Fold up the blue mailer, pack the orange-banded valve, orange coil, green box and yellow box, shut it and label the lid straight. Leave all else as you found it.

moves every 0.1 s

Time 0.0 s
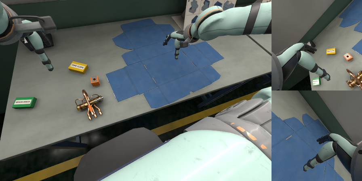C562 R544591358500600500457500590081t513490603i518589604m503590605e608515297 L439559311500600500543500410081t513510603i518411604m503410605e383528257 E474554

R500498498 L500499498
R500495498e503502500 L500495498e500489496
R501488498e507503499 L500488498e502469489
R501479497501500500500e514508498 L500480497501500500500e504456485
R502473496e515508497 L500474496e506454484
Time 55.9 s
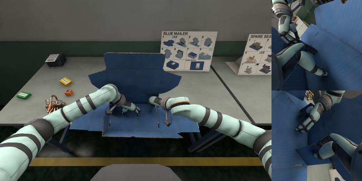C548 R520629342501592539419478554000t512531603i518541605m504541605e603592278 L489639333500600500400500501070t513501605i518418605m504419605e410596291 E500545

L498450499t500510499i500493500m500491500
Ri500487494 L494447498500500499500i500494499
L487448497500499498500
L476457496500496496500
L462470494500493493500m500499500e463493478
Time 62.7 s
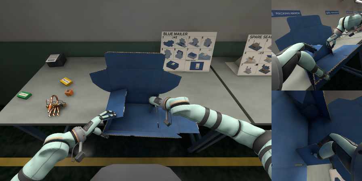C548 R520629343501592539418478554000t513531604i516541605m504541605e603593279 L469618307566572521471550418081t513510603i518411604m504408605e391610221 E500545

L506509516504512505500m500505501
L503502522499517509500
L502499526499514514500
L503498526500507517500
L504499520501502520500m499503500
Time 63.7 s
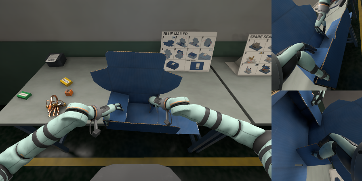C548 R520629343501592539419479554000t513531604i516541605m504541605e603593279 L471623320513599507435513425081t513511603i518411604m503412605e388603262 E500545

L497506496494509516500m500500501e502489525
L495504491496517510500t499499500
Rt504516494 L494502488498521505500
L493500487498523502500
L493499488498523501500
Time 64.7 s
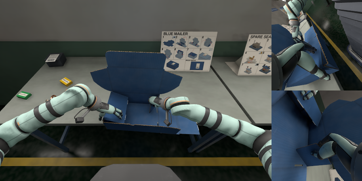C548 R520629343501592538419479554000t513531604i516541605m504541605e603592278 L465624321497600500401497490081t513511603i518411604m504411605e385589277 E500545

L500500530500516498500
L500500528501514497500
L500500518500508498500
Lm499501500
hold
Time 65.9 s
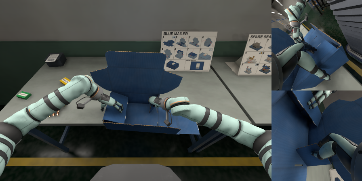C548 R520629343501592538419479554000t513531604i516541605m504541605e603592278 L465625330500600500400500506081t513511603i518411604m503409605e391588284 E500545

hold
hold
Lm500502500
hold
hold
Lm500502500
hold
hold
hold
Lm500503501
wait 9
Rt503516495i500487494
hold
hold
Rt503516494i499489495m500492496
Lm501503500
hold
Ri499488495m501493497
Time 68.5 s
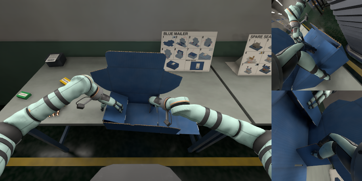C548 R520629343501592538419479554000t513531604i517541605m502541605e603592278 L465625330500600500400500506081t513511603i518411604m504411605e391588284 E500545

hold
Lt500491501i499508501m500505500
Ri497491496m502494497 L500501502t500490501i499510501m499506500
L499503504t500491501
L499504505t500493501i500508501m499506501
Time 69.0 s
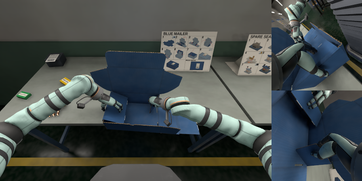C548 R520629343501592538419479554000t513530604i518541605m504541606e603592278 L465626331500600500400500506073t513502604i518418605m504415605e391588284 E500545

Rt504517494i498489495m500492495 L499505506t500493501i500508501m500506501
L499505506t500494500m500505500
L499504506i500501500m500499500
Ri497493497m502496498 L499504506t500497500
L499504505t500496500
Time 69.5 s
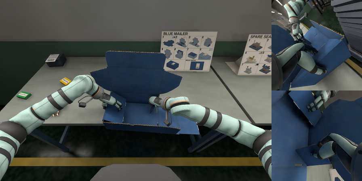C548 R520629343502592538419479554000t513529604i520539605m502540605e603592278 L464628335500600500400500506062t513495604i518421605m503419605e393589285 E500545

L499504503t500495500
Ri499491496m501494497 L498504501
Ri499489495m501494496 L497503500t500496500
L497503501t500496500
Rt504518493i497492496 L497503501501500499500
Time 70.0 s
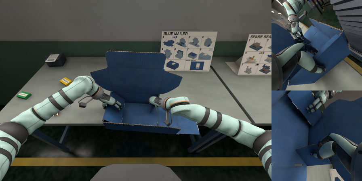C548 R520629343502592538419479554000t513529605i520539605m504540605e603592278 L463631336500600500400500506057t513489605i518421605m503418605e393590285 E500545

Ri496494497m500494496 L497503500t499497500
L497503500t499497500
Rt504516494i499489495m501492496 L498504500
Ri499487494m502493496 L499503500500500501500t500498500
L500502500500500502500t500498500
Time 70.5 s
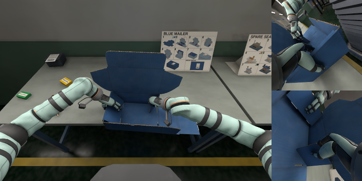C548 R521630343501592538419479554000t513531604i520541605m504541605e603592278 L462633336501600500400501506054t512485605i518420605m503418605e393591284 E500545

Ri496490496m500491495 L500502499500499503500t500498500
L499503499t500498500
Ri497489495m501492496 L499503500500500502500t500498500
Ri499487494m502493496 L500502500t500498500
L500501500500500502500t500498500
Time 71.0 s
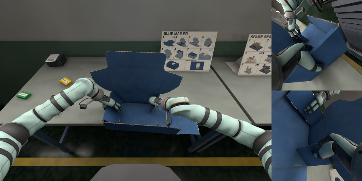C548 R520630343501592538419479554000t513531604i518541605m502541605e603593278 L462634336497600500400497506051t513483605i518420605m503418605e394591284 E500545

L500500499t500503500i500502501
Ri497489495m500491495 Lt500496499i500507501m500502500
hold
hold
Ri498488494m498489493 L501499499500500499500t500496499m500502500
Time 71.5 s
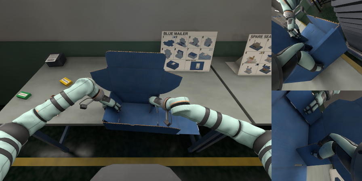C548 R520630343501592538419479554000t513531604i517541605m507541605e603593278 L462634336496600500400496506047t513481604i518423606m503419605e394591284 E500545

L502499499500500498500
L503499499500500498500t501495499i500505500m500502500
Ri496491496m500493496 L504499499500500498500t501493499
Ri495493497m501494497 L504499499500500498500t501491499i499505500m500502500
L504499499500500498500t501489498
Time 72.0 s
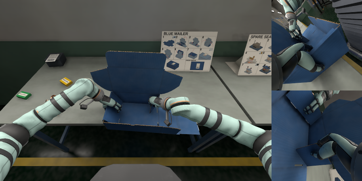C548 R521630343502592538419479554000t513530604i521540605m502540605e604593278 L463634336500600500400500506047t513483604i518426605m503421605e394592284 E500545

Rt505517494i496490496m502495497 Lt501487498i500505500m500502500
Ri497488494m501493496 Lt501486497i500505500
Lt501485497i500506500
Lt501484496m500501500
Lt501483496i500506500m500502500
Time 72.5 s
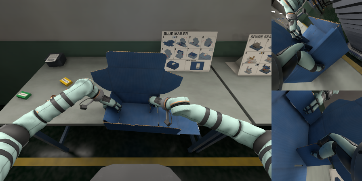C548 R521630343502592538419479554000t514530604i521541605m503540605e604592278 L463634336501600500400501506043t513482604i518429606m503423605e394592284 E500545

Lt501482496
L502499499t501480495i500508500m500504500
L501499500t501479494i500509499m500505499
L501499500500501501500t501478493i500510498m500505499
L501498499t501477493i499510498m500505499
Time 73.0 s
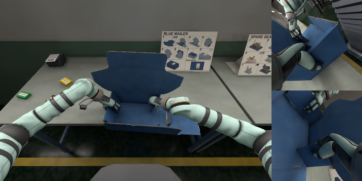C548 R521630343502592539419479554000t514530604i521541605m503540605e604592278 L463635336500600500400500506031t514476603i518435605m504429605e394592284 E500545

L500498499501500501500t501477492i499510498m500505499
L500498500t501478492i500510498m500505499
Ri495487494 L500498500500500501500t501479492i500510499m500505500
L500497500t500479491i500509498m500505500
L500497500500500501500t500479491i500510498m500505500
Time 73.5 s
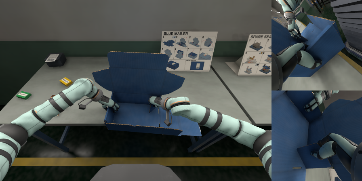C548 R521630343502592538419479554000t514530604i518541605m503539604e604592278 L461635336498600500400498506014t514466602i518443604m504436604e393591283 E500545

L500497500500500502500t500480491i500512497m500505499
L499497499t501480491i500513496m500504499
L498498499500500501500t501479490i499516495m500504499
L498498500t501479489i499517494m500504499
L498498500501500501500t501479489i499518494m500505499
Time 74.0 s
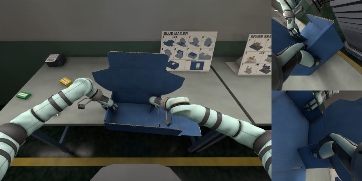C548 R521630342502592538419479554000t514530604i517541605m503539604e603592278 L460635336496600500400496506007t514461602i518443604m504441603e393590284 E500545

Li499518494m500505499
L499498499500500501500t501481490i499518494
Li499518494
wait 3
Lt502480489i500519493m500505498
L500497499
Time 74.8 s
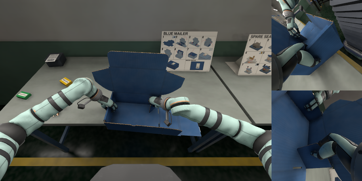C548 R521630342502592538419479554000t514530604i517541605m503539604e603592278 L459634336494600500400494506004t513460602i517444604m503442603e392590284 E500545

hold
hold
Rt503517494 L499498499
Lt501480489
L499499499500500496500t501484492i501517494m501504499
L498501499499500489500t500487494i501515495m501503499
